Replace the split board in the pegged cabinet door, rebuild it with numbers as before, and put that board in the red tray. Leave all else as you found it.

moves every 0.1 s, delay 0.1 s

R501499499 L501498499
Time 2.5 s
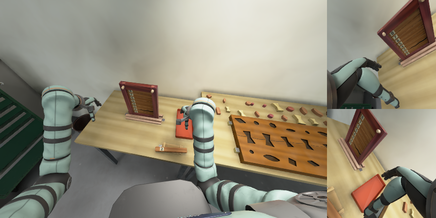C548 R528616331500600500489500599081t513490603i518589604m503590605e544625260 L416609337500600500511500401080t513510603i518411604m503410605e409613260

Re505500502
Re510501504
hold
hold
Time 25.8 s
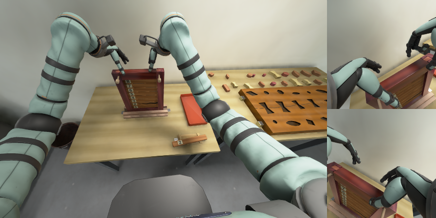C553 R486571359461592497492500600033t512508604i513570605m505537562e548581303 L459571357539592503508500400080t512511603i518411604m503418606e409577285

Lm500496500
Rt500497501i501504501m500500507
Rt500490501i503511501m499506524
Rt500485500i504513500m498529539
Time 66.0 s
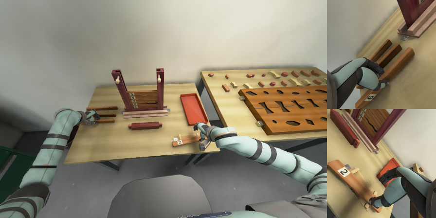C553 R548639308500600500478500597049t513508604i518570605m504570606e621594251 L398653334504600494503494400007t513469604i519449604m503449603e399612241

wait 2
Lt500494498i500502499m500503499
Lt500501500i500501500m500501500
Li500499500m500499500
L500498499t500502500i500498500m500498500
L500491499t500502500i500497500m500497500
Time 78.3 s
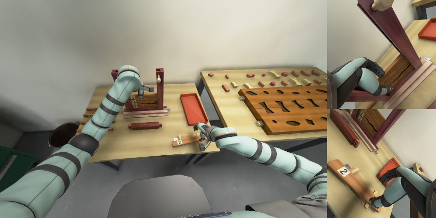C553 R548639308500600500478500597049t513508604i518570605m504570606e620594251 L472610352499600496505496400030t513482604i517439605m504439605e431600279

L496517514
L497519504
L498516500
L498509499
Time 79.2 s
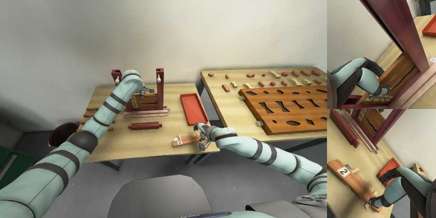C553 R548639308500600500478500597049t513508604i518570605m504570606e620594251 L472619358500600496505496400030t513482604i517439605m504439605e430598280

Lt500493500i501506499m499507498
Lt500493500i501506499m500507498
Lt501493500i500506499m500507498
Lt501493499i500505499m501506498
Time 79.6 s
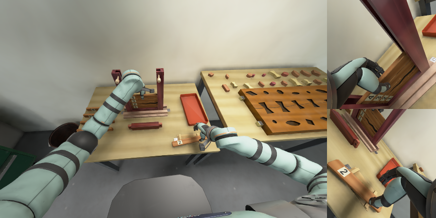C553 R548639308500600500478500597049t513508604i518570605m504570606e620594251 L472619358500600496505496400017t513475604i519445604m503446604e430598280

Lt501492499i499505499m500506498
Lt501492499i499505499m500506497
Lt500492499i499506499m500506497
Lt500490498i500506498m501506497
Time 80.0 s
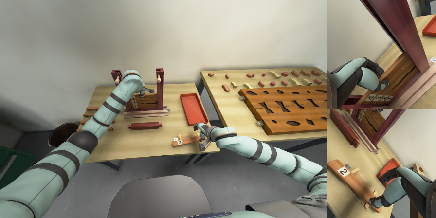C553 R548639308500600500478500597049t513508604i518570605m504570606e620594251 L472619358500600496505496400008t514470604i518449604m503450603e430598280

Lt500488497
hold
L499497498
L499491498t500489496
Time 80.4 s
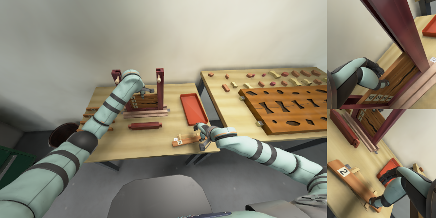C553 R548639308500600500478500597049t513508604i518570605m504570606e620594251 L472619358500600496505496400007t513469605i519449604m504450603e430598280

L499483499
L500472499
L499463498
L499459498
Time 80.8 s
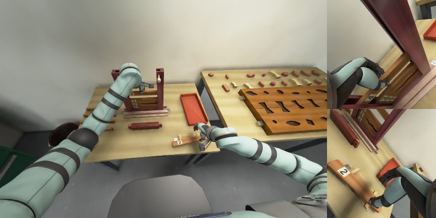C553 R548638308500600500478500597049t513508604i518570605m504570606e620594251 L472610358500600497505497400007t513469605i519449604m504450602e431596282

L499458498
L500458498e505481513
L500458498
L499457498e504477513
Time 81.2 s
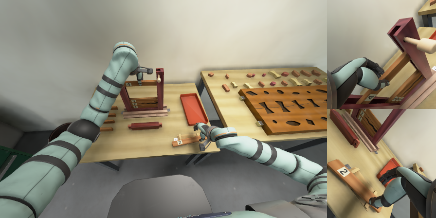C553 R548638308500600500478500597049t513508604i518570605m504570606e620594251 L472592358500600497505497400007t513469605i519449604m504450603e434589287

L499457498e498471514
L499459499499500500500e500470513
L499461499497500499500e506471511
L499469499496500499500
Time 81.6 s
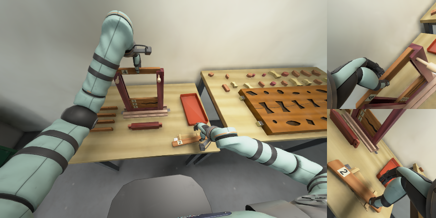C553 R548638308500600500478500597049t513508604i518570605m504570606e620594251 L472574358500600495505495400007t513469605i519449604m504450602e435577293

L499479499495500500500
L498489499
hold
L499498498
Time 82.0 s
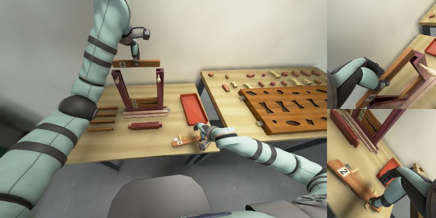C553 R548639308500600500478500597049t513508604i518570605m504570606e620594251 L471567358501599490505490401007t513470605i519449604m504450602e437569296

hold
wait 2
L494499492e490502499
L489498483e477502498
L482497472e458497495
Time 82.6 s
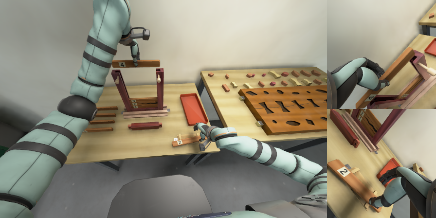C553 R548639308500600500478500597049t513508604i518570605m504570606e620594251 L471567357501599490505490401007t513470605i519449604m504450602e436569295

L476498462500500499500e440489489
L471501457e433483482
L468505456e435481476
L467513460e442489470
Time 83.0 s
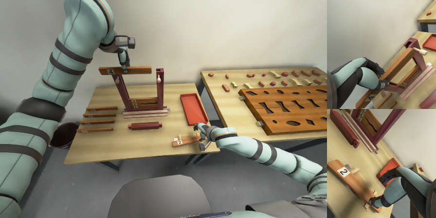C553 R548638308500600500478500597049t513508604i518570605m504570606e620594251 L462567343501600492505492400007t513470605i519450604m504450602e412566290

L466521465e454505467
L466529472
L467535479
L468538484499501500500e483541464
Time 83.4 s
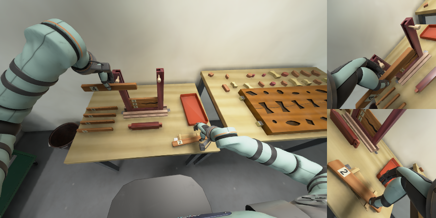C553 R548638308500600500478500597049t513508604i518570605m504570606e621594251 L447577328501600491505491401007t513470605i519450604m504450602e391568276

L469540486e490544463
L469541486e493542460
L469540486500500500500e496540458
L469539486e500536457
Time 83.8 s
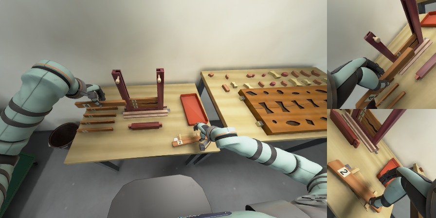C553 R549639308500600500478500597049t513508604i518570605m504570606e621594251 L433595321502600490503490401007t513470605i519450604m504450602e385586259

L470540487e502532457
L470540487e504527458
L470540487e506523459
L470540487500500500500e507519461
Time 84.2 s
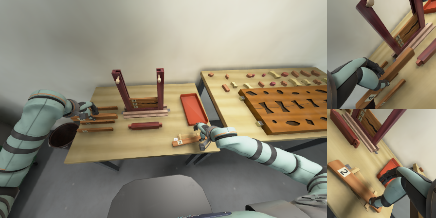C553 R549638308500600500478500597049t513508604i518570605m504570606e621594251 L419613316503600490503490401007t513470605i519450604m504450602e386601239

L470541486
L471541487
L474541489
L483540492
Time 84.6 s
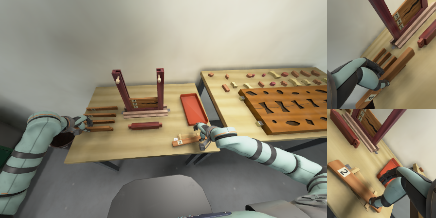C553 R549638308500600500478500597049t513508604i518570605m504570606e621594251 L406632310503599490503490401007t513470605i519450604m504450602e389607223

L492538495
L498528498e513511494
L500518499
L500513499
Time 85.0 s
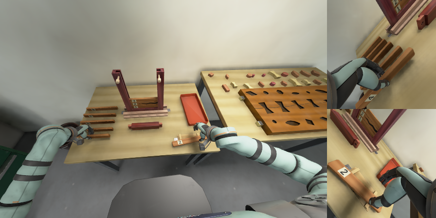C553 R549639308500600500478500597049t513508604i518570605m504570606e621594252 L401649308503599490503490401007t513470605i519450604m504450602e393612217

L500509499
L501504499
hold
hold
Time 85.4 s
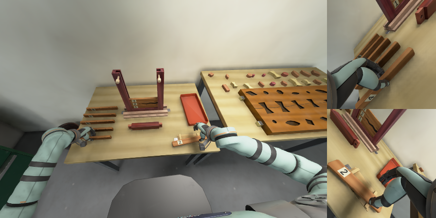C553 R548638308500600500478500597049t513508604i518570605m504570606e621594252 L401654308503599490503490401007t513470605i519450604m504450602e395613216

hold
Lt500494498i500503499m500503499
Lt500499500i500500501m500501500
Lt500501500i500499500m500499500
L500498499t500501500i500498500m500498500
L500491499t500502500i500497500m500497500
L501483500t500503500i500497500m500497500
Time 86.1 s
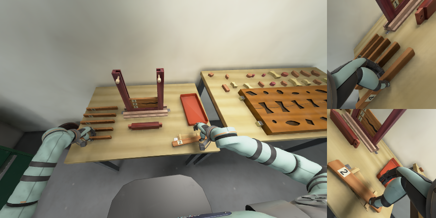C553 R548639308500600500478500597049t513508604i518570605m504570606e620594252 L401653308503599490503490401011t513472605i519448604m504449602e395613216

L507476503t500511500i500491501m500491502
L515474507t500510499m500491502
L528476514501500500500i499494501m500494502
L540479519t499503499i499499500
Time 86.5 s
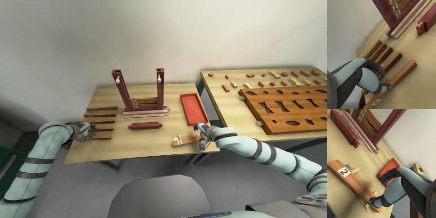C553 R549638308500600500478500597049t513508604i518570605m504570606e621594252 L406643311502600491503491401027t513480605i519440605m504440604e393612219

L544480521501500500500i499500500e518509533
L545481521502500500500
L546481520
L545481520501500500500
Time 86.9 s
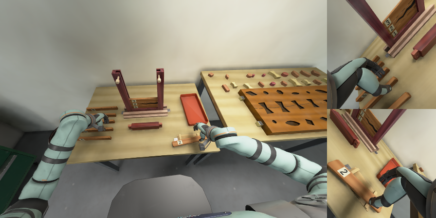C553 R548639308500600500478500597049t513508604i518570605m504570606e620594251 L425636320502600493503492400030t513482604i518439605m504440605e400615233

L544481521501499501500
L545480521
L545480521502500500500
L544481520
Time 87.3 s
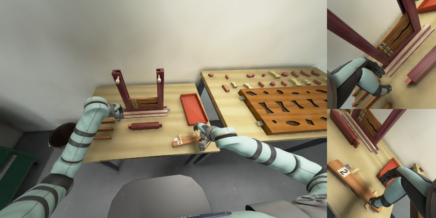C553 R548639308500600500478500597049t513508604i518570605m504570606e620594251 L445627330501600494505494400030t513482604i518439605m504440605e411616250

L544481520
L544481521502500500500
L540483526
L533485531e514474536
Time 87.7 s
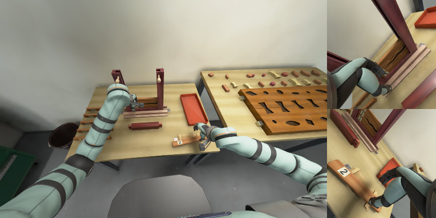C553 R548639308500600500478500597049t513508604i518570605m504570606e620594251 L465620340501600496505496400030t513482604i518439605m504440605e426612265

L519491536501500500500e503470533
L503499538e501475525
L497509527e499486512
L497517513
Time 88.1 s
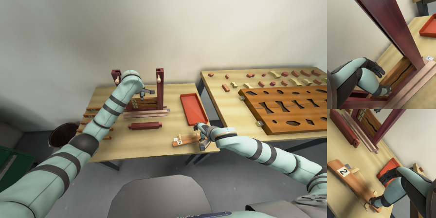C553 R548639308500600500478500597049t513508604i518570605m504570606e620594251 L472618356500600496505496400030t513482604i518439605m504440605e431600278

L497519504
L498517500
L498509499
hold
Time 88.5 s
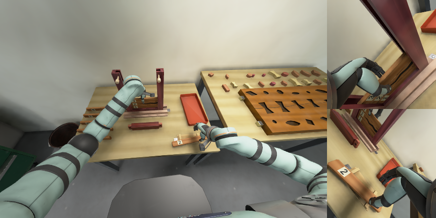C553 R548639308500600500478500597049t513508604i518570605m504570606e620594251 L472626358500600496505496400030t513482604i518439605m504440605e430601278

L499499499
hold
Lt501495501i500503501m499503501
Lt500494500i501504500m499505499
Lt500493500i501507499m499507498
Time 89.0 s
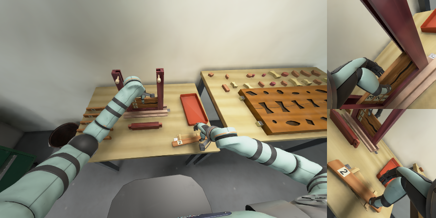C553 R548639308500600500478500597049t513508604i518570605m504570606e620594251 L472626358500600496505496400027t513480605i518440605m504441605e430601278

Lt501492499i501507498m500507497
Lt501492499i500507498m500506498
Lt501492499i500506498m500506498
Lt501493499i499505499m500505498
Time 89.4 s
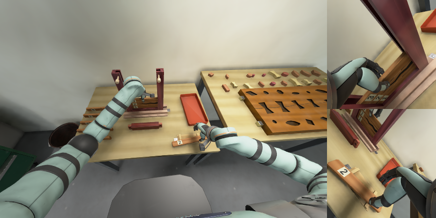C553 R548639308500600500478500597049t513508604i518570605m504570606e620594251 L472626358500600496505496400011t514472604i519448604m503449602e430601278

Lt501493499i499505499m501505498
Lt500492498
Lt499491498
Lt499490498
Lt499489497
hold
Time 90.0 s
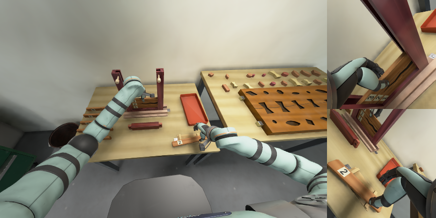C553 R548639308500600500478500597049t513508604i518570605m504570606e620594251 L472626358500600496505496400007t513470605i518449604m504450602e430601278

L499497499
L499492499
L499484499
L500473498
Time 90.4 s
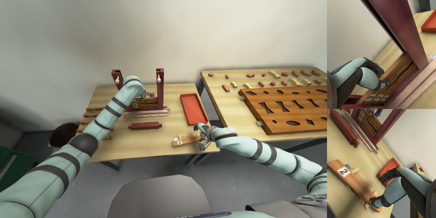C553 R548639308500600500478500597049t513508604i518570605m504570606e620594251 L472625358500600496505496400007t513469605i518449604m504450602e430601278

L500464498
L499460499
L499458499
L500459498
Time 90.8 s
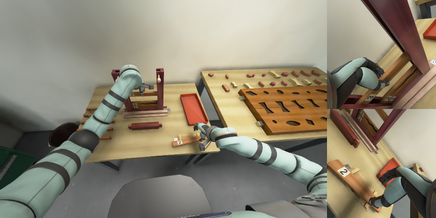C553 R548639308500600500478500597049t513508604i518570605m504570606e620594251 L472611358500600497505497400007t513469605i518449604m504449602e432597281

L500459498e505482513
L499458499e501478514
L499459499e497474515
L499459498e499474514
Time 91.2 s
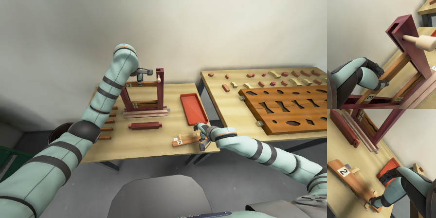C553 R548639308500600500478500597049t513508604i518570605m504570606e620594251 L472593358500600497505497400007t513469605i518449604m504449602e434589287

L499459498
L499460499499500500500
L500462499497500500500
L500470499496500500500e503473510
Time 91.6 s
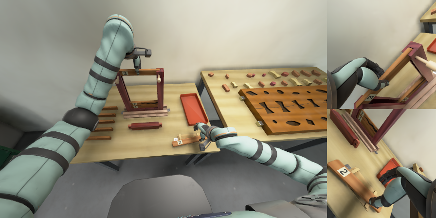C553 R548638308500600500478500597049t513508604i518570605m504570606e620594251 L472576358500600496505496400007t513469605i518449604m504449602e436578293

L499479499495500500500e496475507
L498489499e496485504
hold
hold
